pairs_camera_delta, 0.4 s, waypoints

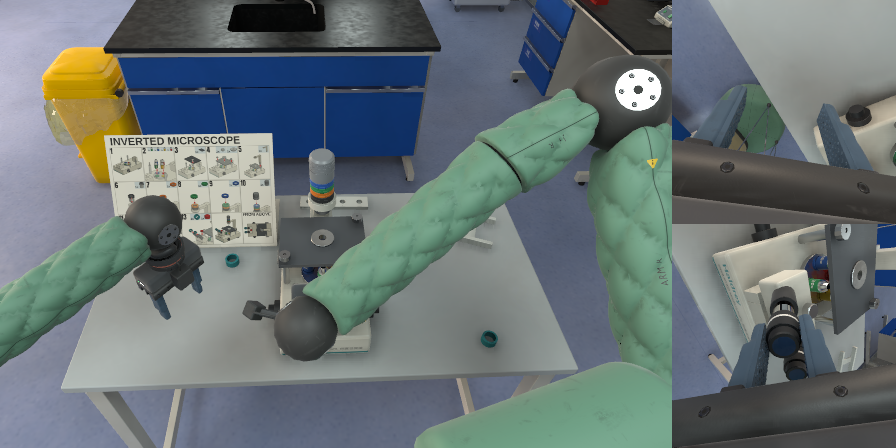R -50 160 853, -4 8 100, -3 -100 8, 28. L -298 145 903, -2 71 71, 61 -55 57, 67. Camera 950, 2 -71 -71

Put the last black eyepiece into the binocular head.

R: position x=+0 y=+1 z=+10 rotation rx=+0.1 ry=+0.0 rz=+0.0 grip=-11 | L: position x=+0 y=+0 z=+0
